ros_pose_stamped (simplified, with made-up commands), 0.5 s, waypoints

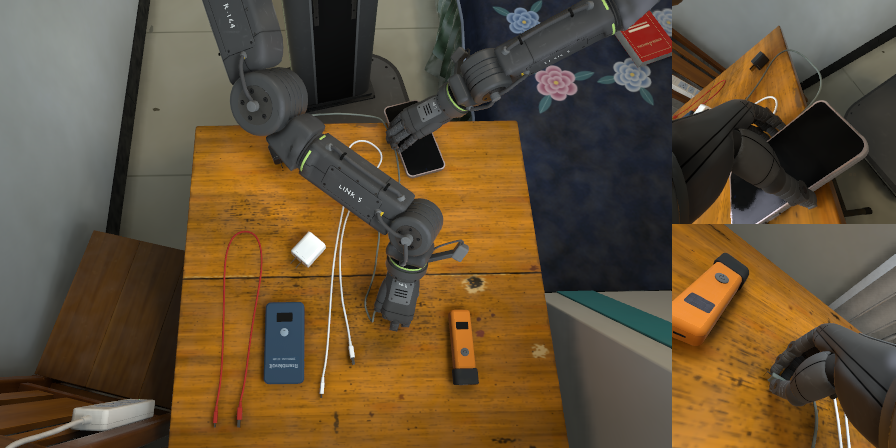R 649 -49 668, 0 4 -100, 89 -46 -2, 3, tips 13 32 104, 20 47 105, 5 48 105, -9 36 47, -19 36 43. L 307 71 668, -6 -1 -100, -4 100 0, 74, tips 13 5 105, 18 -81 105, 4 -82 105, -10 -82 102, -23 -75 92. Base. Camera 769 -194 1551, -33 8 -94, 23 97 0
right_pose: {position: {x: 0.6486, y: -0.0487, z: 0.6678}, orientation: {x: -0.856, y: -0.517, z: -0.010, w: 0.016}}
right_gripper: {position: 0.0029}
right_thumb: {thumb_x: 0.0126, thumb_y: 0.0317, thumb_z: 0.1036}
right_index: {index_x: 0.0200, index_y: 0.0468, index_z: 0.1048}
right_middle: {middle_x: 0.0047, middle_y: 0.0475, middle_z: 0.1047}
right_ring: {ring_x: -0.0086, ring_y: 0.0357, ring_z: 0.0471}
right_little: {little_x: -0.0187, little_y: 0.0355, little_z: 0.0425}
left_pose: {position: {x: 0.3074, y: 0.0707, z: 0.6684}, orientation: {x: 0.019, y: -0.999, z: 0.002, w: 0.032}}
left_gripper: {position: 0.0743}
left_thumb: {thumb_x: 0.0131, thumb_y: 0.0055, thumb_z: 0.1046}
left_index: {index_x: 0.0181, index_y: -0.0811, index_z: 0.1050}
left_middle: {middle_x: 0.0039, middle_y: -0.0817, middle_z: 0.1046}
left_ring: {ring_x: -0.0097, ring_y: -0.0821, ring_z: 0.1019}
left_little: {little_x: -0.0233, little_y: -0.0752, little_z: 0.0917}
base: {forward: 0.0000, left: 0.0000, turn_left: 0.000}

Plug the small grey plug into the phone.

right_pose: {position: {x: 0.6489, y: -0.0490, z: 0.6656}, orientation: {x: -0.856, y: -0.517, z: -0.014, w: 0.009}}
right_gripper: {position: 0.0000}
right_thumb: {thumb_x: 0.0144, thumb_y: 0.0386, thumb_z: 0.1016}
right_index: {index_x: 0.0195, index_y: 0.0442, index_z: 0.1039}
right_middle: {middle_x: 0.0053, middle_y: 0.0445, middle_z: 0.1029}
right_ring: {ring_x: -0.0087, ring_y: 0.0358, ring_z: 0.0470}
right_little: {little_x: -0.0184, little_y: 0.0356, little_z: 0.0424}
left_pose: {position: {x: 0.3079, y: 0.0709, z: 0.6678}, orientation: {x: 0.019, y: -0.999, z: 0.000, w: 0.033}}
left_gripper: {position: 0.0589}
left_thumb: {thumb_x: 0.0134, thumb_y: -0.0157, thumb_z: 0.1066}
left_index: {index_x: 0.0178, index_y: -0.0681, index_z: 0.1060}
left_middle: {middle_x: 0.0038, middle_y: -0.0749, middle_z: 0.1048}
left_ring: {ring_x: -0.0100, ring_y: -0.0798, ring_z: 0.1022}
left_little: {little_x: -0.0233, little_y: -0.0744, little_z: 0.0916}
